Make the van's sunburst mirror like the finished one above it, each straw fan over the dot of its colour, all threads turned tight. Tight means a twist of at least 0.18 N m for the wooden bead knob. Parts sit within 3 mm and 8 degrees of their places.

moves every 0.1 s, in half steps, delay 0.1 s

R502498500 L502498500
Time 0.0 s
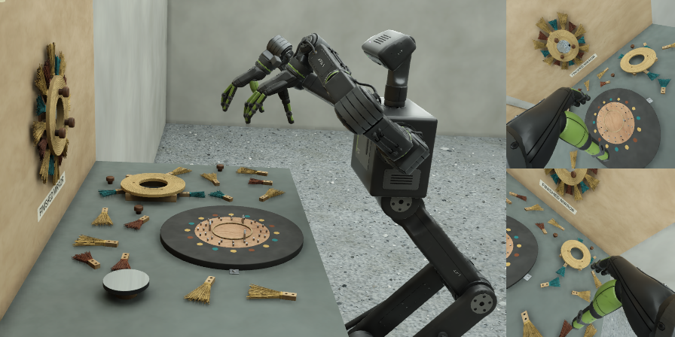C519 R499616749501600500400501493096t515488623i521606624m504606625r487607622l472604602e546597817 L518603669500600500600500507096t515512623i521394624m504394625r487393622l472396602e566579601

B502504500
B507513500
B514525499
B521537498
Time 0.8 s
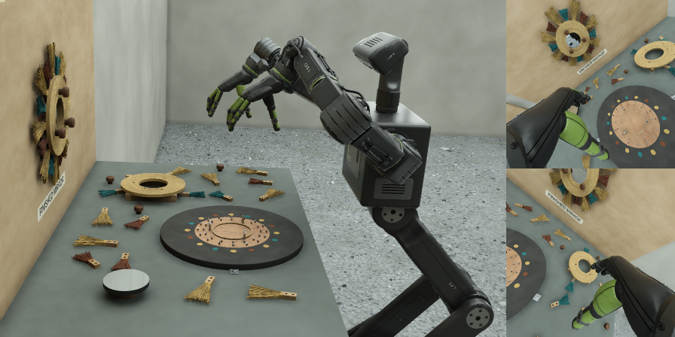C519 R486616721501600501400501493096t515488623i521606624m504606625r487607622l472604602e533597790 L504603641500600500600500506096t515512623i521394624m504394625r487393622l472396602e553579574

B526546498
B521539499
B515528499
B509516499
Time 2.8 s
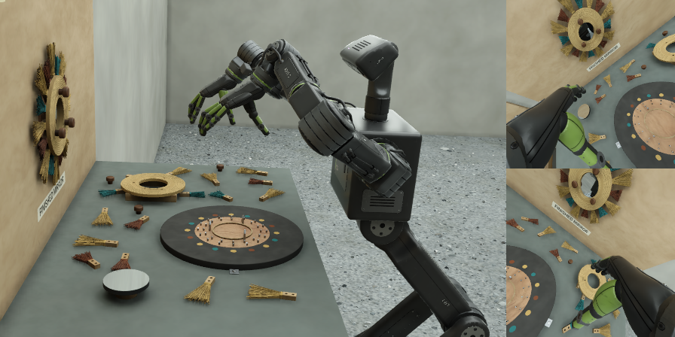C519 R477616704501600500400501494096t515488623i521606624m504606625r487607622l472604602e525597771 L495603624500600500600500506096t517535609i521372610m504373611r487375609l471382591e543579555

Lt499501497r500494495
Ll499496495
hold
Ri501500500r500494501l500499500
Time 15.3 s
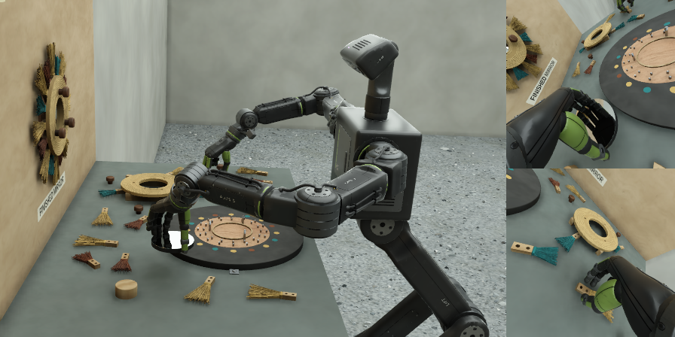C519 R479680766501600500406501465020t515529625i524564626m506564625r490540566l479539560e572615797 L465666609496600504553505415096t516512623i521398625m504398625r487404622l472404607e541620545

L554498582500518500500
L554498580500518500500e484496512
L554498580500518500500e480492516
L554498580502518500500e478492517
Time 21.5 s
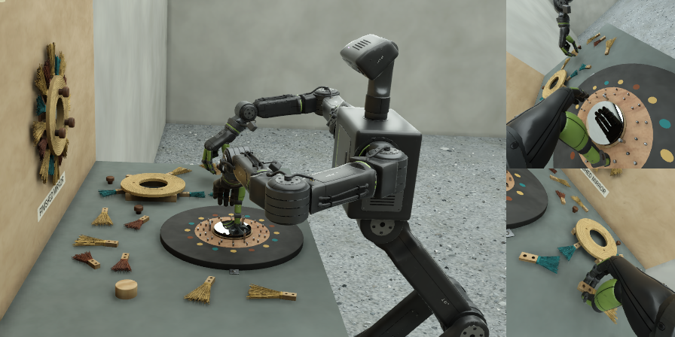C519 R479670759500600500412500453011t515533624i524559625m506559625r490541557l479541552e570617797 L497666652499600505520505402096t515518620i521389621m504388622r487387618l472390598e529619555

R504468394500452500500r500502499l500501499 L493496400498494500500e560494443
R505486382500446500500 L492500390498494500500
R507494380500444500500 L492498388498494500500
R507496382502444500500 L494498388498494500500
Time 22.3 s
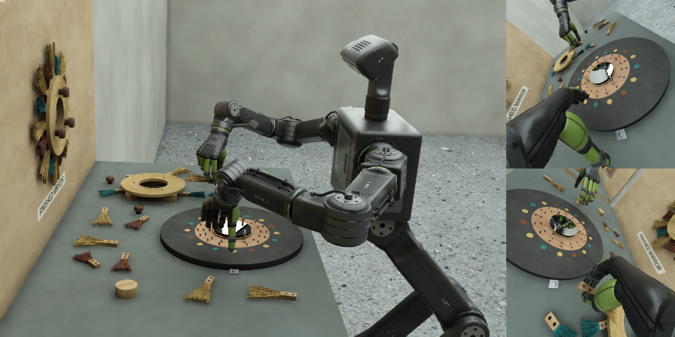C519 R481666706500600501478501403011t515533624i524559625m506559625r490543556l478542551e536645778 L492664602499600501530502405096t515518620i521389621m504388622r487387618l472390598e558619535

R507498382500444500500 L495480411498496500500
R507498382500444500500 L497484431498496500500
R507498382500446500500 L498488455
R507498384498446500500 L499492476498498500500
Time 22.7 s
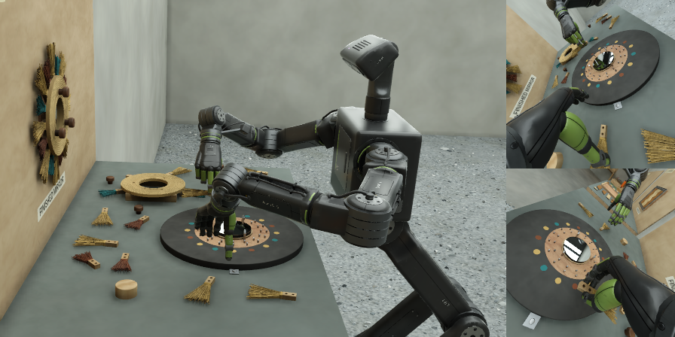C519 R481666684501600501514501401011t515533624i524559625m506559625r490543556l478542551e518647757 L491662589499600501532501405096t515518620i521389621m504388622r487387618l472390598e564618533

R507498384498444502500
R507498384500444502500
R507496384500446500500e456468373
R508498390500448500500e464450385
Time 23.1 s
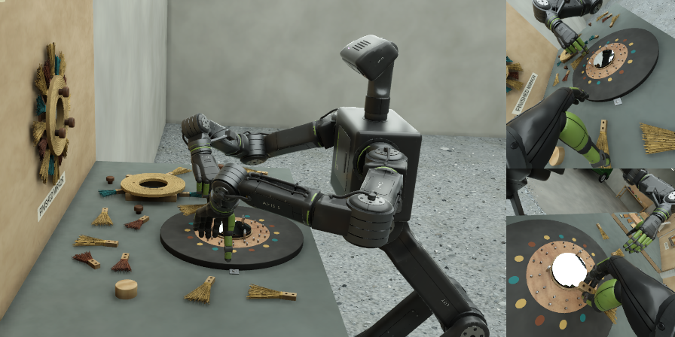C519 R482666658501600501553500415011t515533624i524559625m506559625r490543556l478542551e507644731 L491661588499600500533500405096t515518620i521389621m504388622r487387618l472390598e564617533

R508500406500454502500e477452396
R505514430500466502500e491474414
R504538454498478500500e502500440
R503550478498488500500
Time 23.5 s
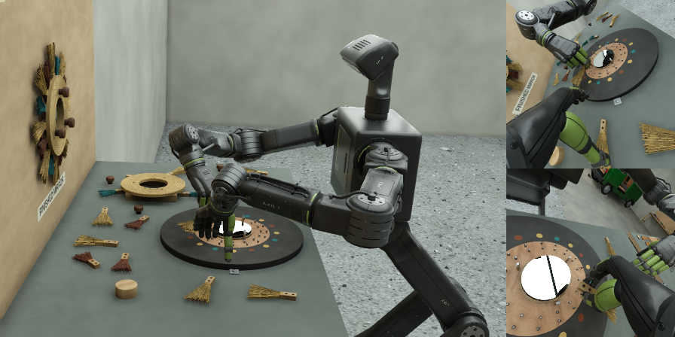C519 R483670641501600501574500433011t515533624i524559625m506559625r490543556l478542551e504638713 L491662588500600500533500405096t515518620i521389621m504388622r487387618l472390598e564617533

R501540494
R500524500500500502500
R502512500
L502498500
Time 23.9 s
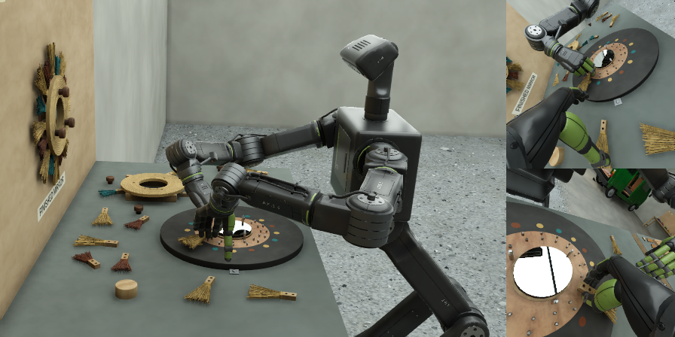C519 R482677640500600501575501434011t515533624i524559625m506559625r490543556l478542551e505640711 L491661588499600500533500405096t515518620i521389621m504388622r487387618l472390598e564617533

R502500502
Rt502517495m499491496
hold
hold
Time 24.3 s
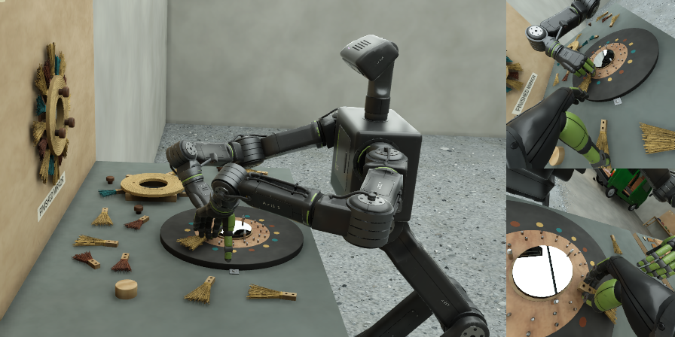C519 R482677640500600501575501434011t515533624i524559625m506559625r490543556l478542551e505640711 L491661588499600500533500405096t515518620i521389621m504388622r487387618l472390598e564617533

hold
hold
R503496504 L501498504
hold
R501498504
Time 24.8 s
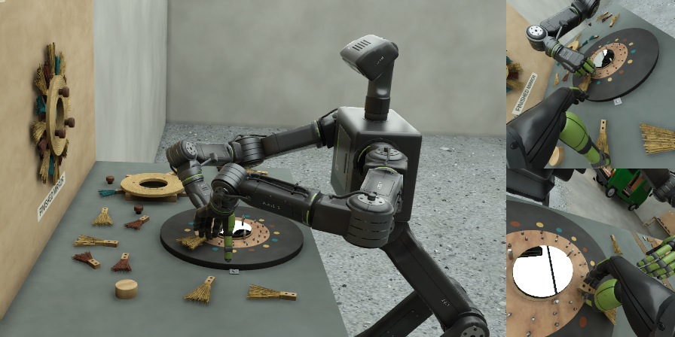C519 R483677641500600501575501434011t515533624i524559625m506559625r490543556l478542551e505641712 L491661588499600500533500405096t515518620i521389621m504388622r487387618l472390598e564617533

hold
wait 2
Li500500501r500501500
Lt500498502i501502502m500502501r500518502l500504503
Lt500495503i502505503m501504502r500551493l502534509
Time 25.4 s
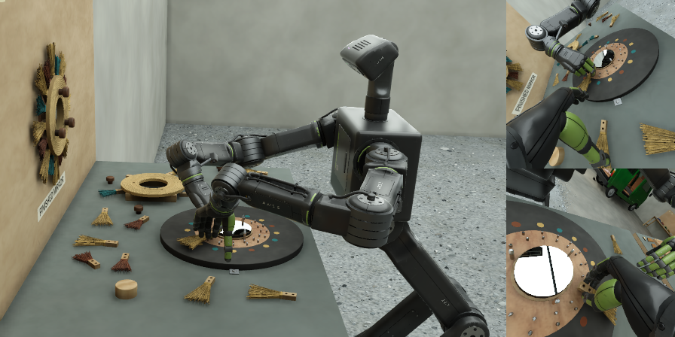C519 R482677641500600501575501434011t515533624i524559625m506559625r490543556l478542551e505641712 L491661588499600500533500405096t515518620i521388621m504388622r487388618l472390598e564618533

Li503506503m502505503r502568465l506565492
Lt500496502i502504502m502504502r503552449l507564463
Lt500498501r503523456l506536453
Lr501504479
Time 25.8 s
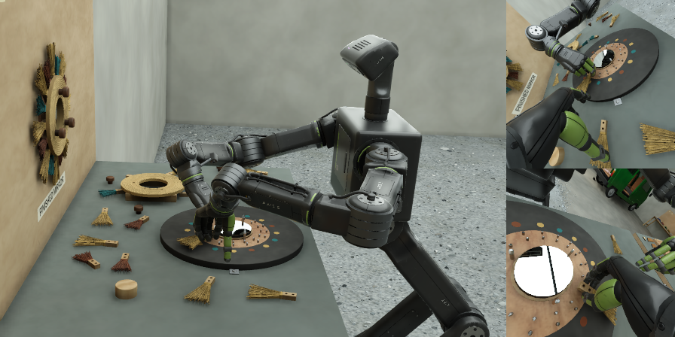C519 R482677641500600501575501434011t515533624i524559625m506559625r490543556l478542551e505641712 L491661588499600500533500405096t515513623i524394624m506393625r489459579l479459581e564618533

hold
Lt500495501i500504501m500506500r500500498l500500497
R500498502 Lt500488501i500512501m500513500
R498500500498500500500 Lt500487501i500513501m500513500
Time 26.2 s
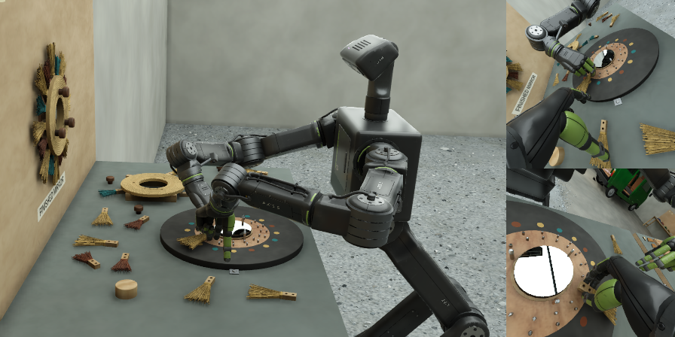C519 R482677641500600501575501434011t515533624i524559625m506559625r490543556l478542551e505641712 L491661588499600500533500405096t515511623i524397625m506396625r490460567l479461560e564618533

R500502500 Lt500488501i500512500m500513500
R502504500 Li500511500m500513501
R502506502 Li500511500m500512500
R502508502 Lt500497498i500511500m500512500
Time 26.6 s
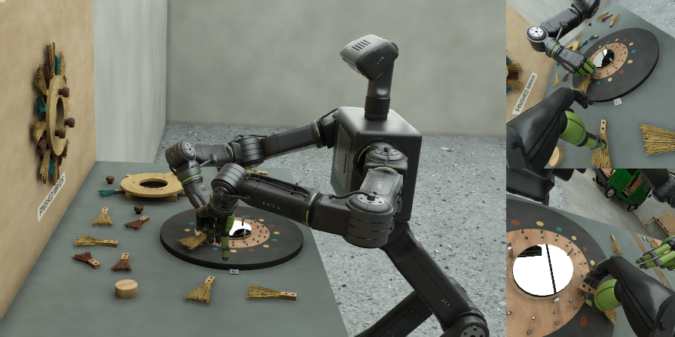C519 R482678640500600500575500434011t515533624i524559625m506559625r490543556l478542551e505641711 L491661588499600500533500405068t515496626i524413626m506414625r490460567l479461560e564618533

R502508502 Lt500492499i500511500m500512500
R502508502 Lt500490500i500512500m500512500
R502506502t501517494i498491497m500491495 Lt500488500i500513500m500512500
Lt500489500i500506500m500505500
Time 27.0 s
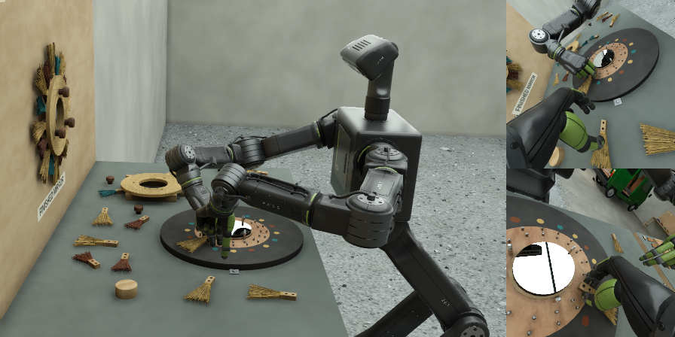C519 R482680640500600500575500434011t515533624i524559625m506559625r490543556l478542551e505642711 L491661588499600500533500405046t515488624i524427626m506428625r490460567l479461560e564618533

Lt500489500i500506500m500505500
Lt500489500m500503500
Lt500499500m500502500
Lt500495499i499505499m500505499r500500498l500500498
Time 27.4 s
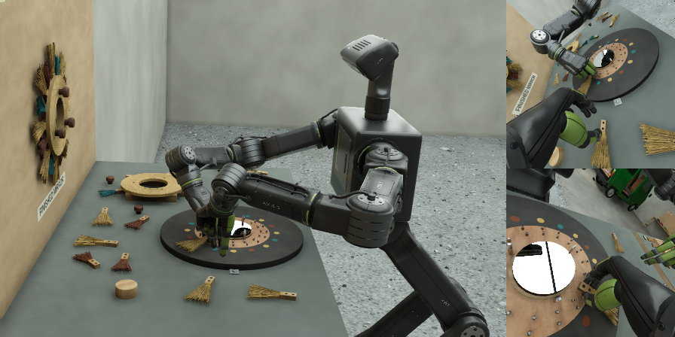C519 R482680640500600500575500434011t515533624i524559625m506558625r490543556l478542551e505642711 L491661588499600500533500405026t515475625i524435626m506435625r490460567l479461560e564618533

Rt500516495i498492498m500493497 Lt500499500i500501500m500501500r500500499l500500499
Rt500507498i499497499m500497499 Lt500491499i500503499m500503499r500500499
Rt500499500i500501500m500501500 Lt500499500i500498500m500499500r500500501
Rt500497500i501503500m500502500 Lt499499500i500498500m500498500
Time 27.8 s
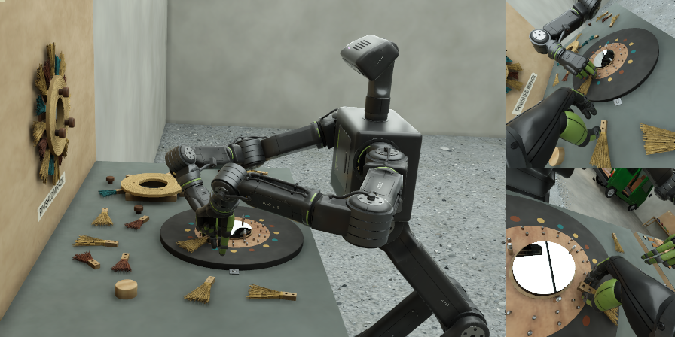C519 R482680640500600500575500434012t515532624i523559625m506559625r490543556l478542551e505642711 L491661588499600500533500405019t515471624i524438625m506437625r490460565l478461559e564618533

Rt500496500i500503500m500503500 Lt500501500
hold
Ri500502500 Lt500499500
hold
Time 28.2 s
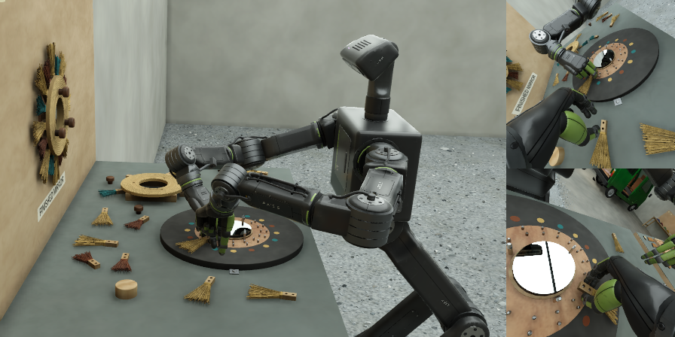C519 R482680640500600500575500434018t515529624i524563625m506562625r490543556l478542551e505642711 L491661588499600500533500405021t515471624i523435625m506435625r490460566l478461559e564618533

hold
R502488502 L495498505500496500500
R502474502t501498500 L483502510500488500500
R503452510500504500500t501500500i500501500m500501500r500499502l500499501 L461508519500476500500
R505434523500510500500t500501500r500498506l501498505 L438512530500462500500
R506438545498522500500m500502500r500499505l500499504 L416514540500448500500
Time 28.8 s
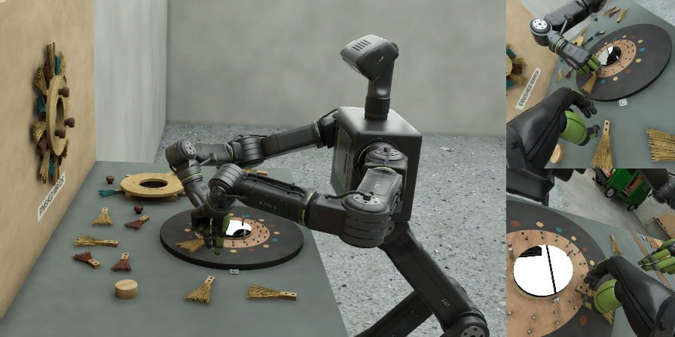C519 R482673642500600500574500433020t516528624i524563625m506563625r490542557l478541551e504639714 L485663591500600500545500411021t515471624i523435625m506435625r490460566l478461559e559618535

R507458569498534500500i500501500r500499503l501498504 L397516545500436500500
R510482596500546498500r500498504l501498503e517518619 L387510550500430502500e418488544
R511492614500556498500l501499503 L385500550500430502500
R512498625500560500500 L387494550500430502500
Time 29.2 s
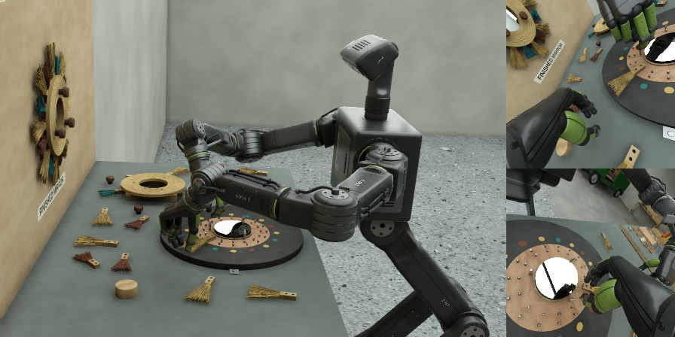C519 R484666658500600500552500415020t515529624i524564625m506564625r490540563l479538557e508642739 L462666600501600501580500440021t515471624i523435625m506435625r490460566l478461559e541616544

R514500625500562500500r500500502 L387498548498428502500
R514500623500562498500l500500501 L398504543498434502500
R512498623500562498500l500500501 L413514537500444502500
R512498625500562500500r500501501l500500501 L436532526500460502500
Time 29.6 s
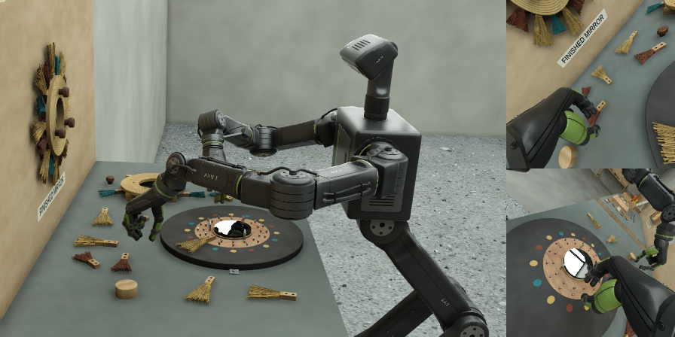C519 R486666685500600500508500400020t515529624i524564625m506565625r490540565l479539559e524644767 L439667610501600501599499485021t515471624i523435625m506435625r490460566l478461559e524616562

R512498625500562500500 L460550515500474502500e465518552
R512500623500562498500 L483550506498486502500
R513500621500562498500 L496536501
R512510610500556500500 L502522498
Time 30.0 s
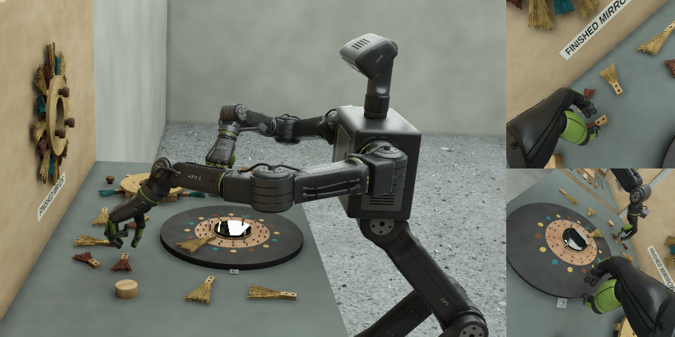C519 R489666711501600500462500408020t515529624i524564625m506565625r490540566l479539559e549636788 L431676614500600500600500502021t515471624i523435625m506435625r490460566l478461559e519619569

R510524594500548500500 L502510496
R505542567502534500500
R503556541502522500500 L500500498
R501552520
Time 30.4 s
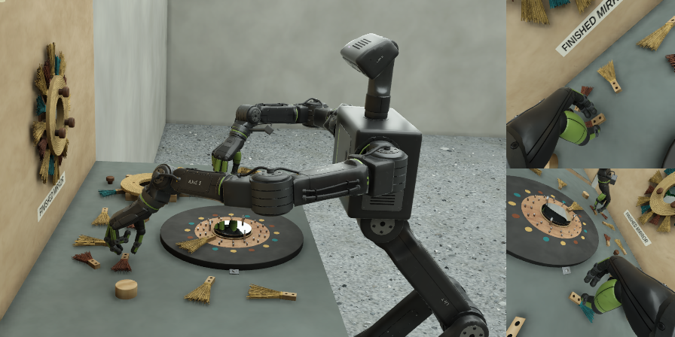C519 R491673730500600500435500424020t515529624i524564625m506565625r490540566l479539559e564625795 L432679614500600500600500502021t515471624i523435625m506435625r490460566l478461559e519620569

R503536506500504500500
R504520501
R502508498
R502502498
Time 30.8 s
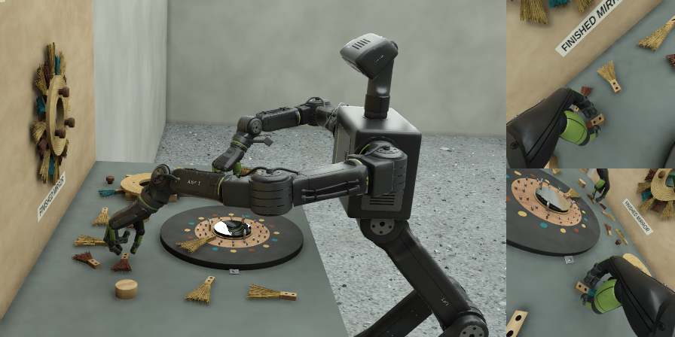C519 R491680731501600500433500426020t515529624i524564625m506565625r490540566l479539559e565625796 L431679614500600500600500502021t515471624i523435625m506435625r490460566l478461559e519620569

hold
hold
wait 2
L502498496
R501496494
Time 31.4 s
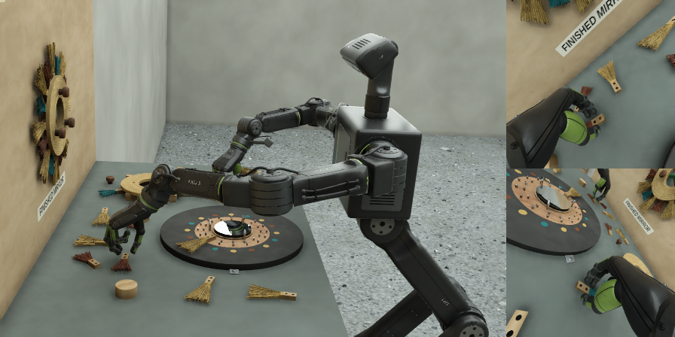C519 R491681731501600500433500426020t515529624i524564625m506565625r490540566l479539559e565626796 L431679614500600500600500502021t515471624i523435625m506435625r490460566l478461559e519620569

L502498496
R502498496
hold
hold
R500500498502500500500
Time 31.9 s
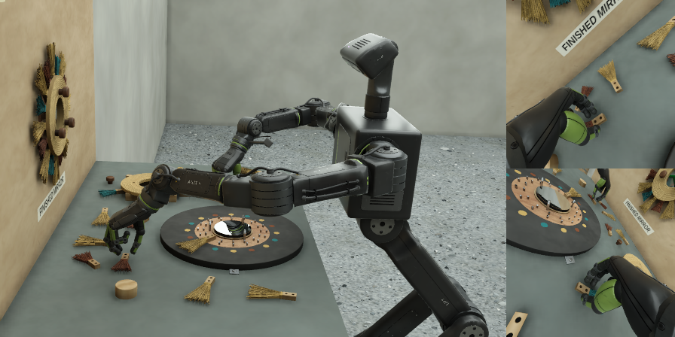C519 R491681731500600500433500426020t515529624i524564625m506565625r490540566l479539559e565626795 L431679613500600500600500502021t515471624i523435625m506435625r490460566l478461559e519620569

R501504496
R501508496
R502512498
R502512498 L502498498
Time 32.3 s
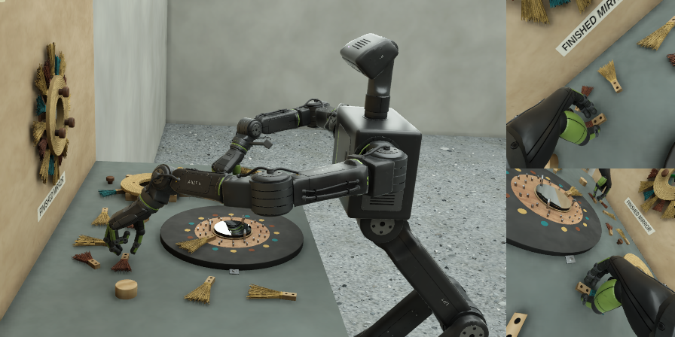C519 R491683731501600501433501426020t515529624i524564625m506565625r490540566l479539559e564627795 L431679613500600500600500502021t515471624i523435625m506435625r490460566l478461559e519620569

R502510498
hold
R502500498
hold
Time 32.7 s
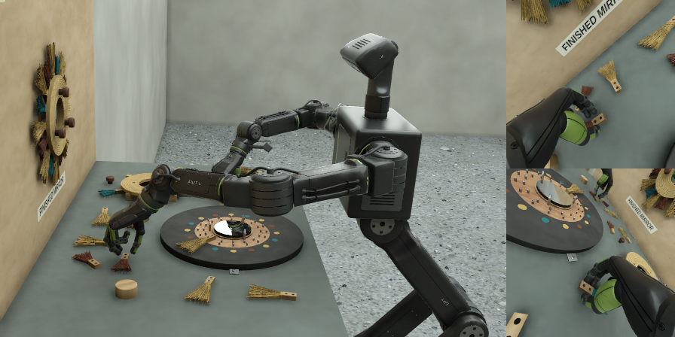C519 R491684731500600501433501426020t515529624i524564625m506565625r490540566l479539559e564628795 L431679613500600500600500502021t515471624i523435625m506435625r490460566l478461559e519620569

hold
Rt500505500i500495500m500495500
hold
Ri500495500m500495500
Ri500495500m500495500
R500500498t500506498i499498499m500498499r500500499
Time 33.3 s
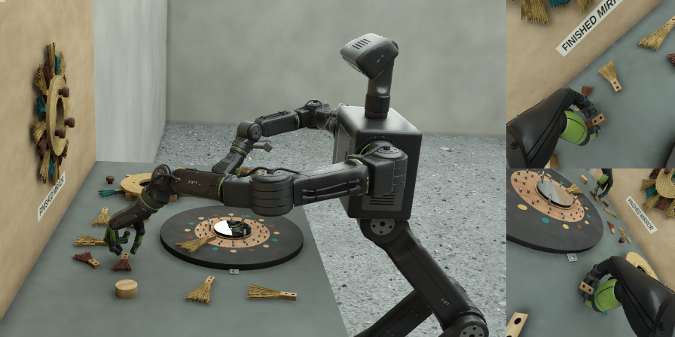C519 R491684731501600501433501426013t515531625i524559626m507559626r490540566l479539559e564628795 L431679613500600500600500502021t515471624i523435625m506435625r490460566l478461559e519620569

Rt501513496i499495498m499495497r500500497l500501498
Rt502519493i498494497m499494496l501500497
Rt502517494r500500497
R502492498i498492497m500493497r500500497l501501498
R502478498t501516495m500492497l501500498
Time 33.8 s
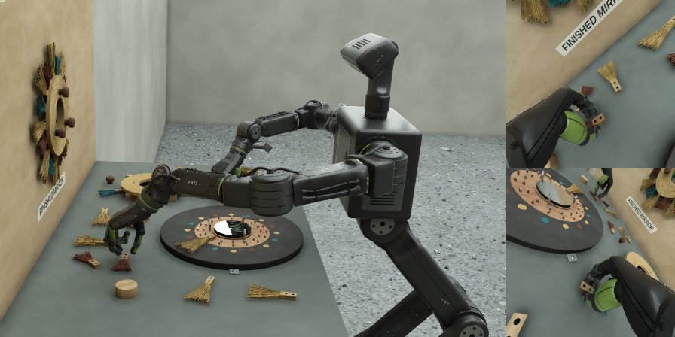C519 R491684731501600501433501426011t515534624i523560625m506560625r491540562l479539556e564628795 L431679613500600500600500502021t515471624i523435625m506435625r490460566l478461559e519620569

R501456492r500500497l500500498
R498434482500498500500l500500498
R493426459500492500500r499500497l500500498
R488432434500488500500e433540473
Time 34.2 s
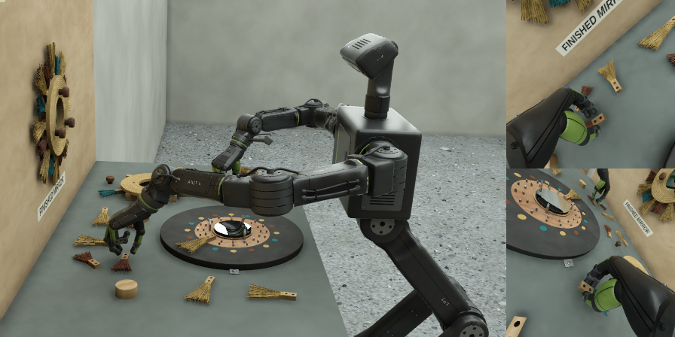C519 R490672726500600500435501424011t515534624i523560625m506560625r491540559l479540554e560629794 L432679613500600500600500502021t515471624i523435625m506435625r490460566l478461559e519620569

R482452407500484500500r500501498l500501498e407552456
R478474386500480500500
R476488376500478500500
R476496372500476500500r499501499l500501499
